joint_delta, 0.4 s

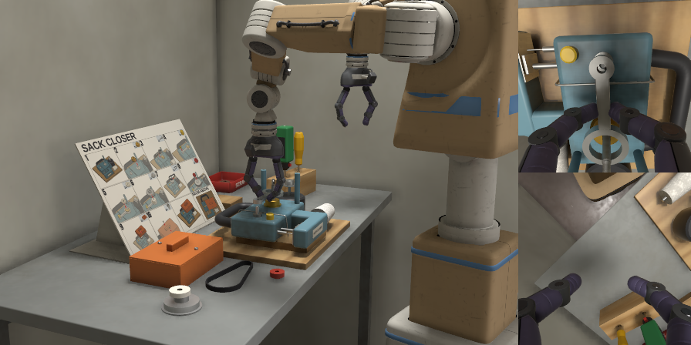R joints 117 20 -122 92 -67 24 99, 430 -217 247, 0 0 -100, 48 88 0, 47, tips 0 -32 146, 0 32 147. L joints 94 7 -121 72 -61 13 -7, 446 154 109, -1 -1 -100, 96 28 -1, 6, tips 0 11 145, 0 -12 146. Torso joints 600. Base. Camera -506 1296 512, 63 -74 -23, -76 -65 0

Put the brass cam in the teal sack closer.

R500500500500500500500501t500500500i500500500 L490504498488511506488494t500470481i500544467 B500500500
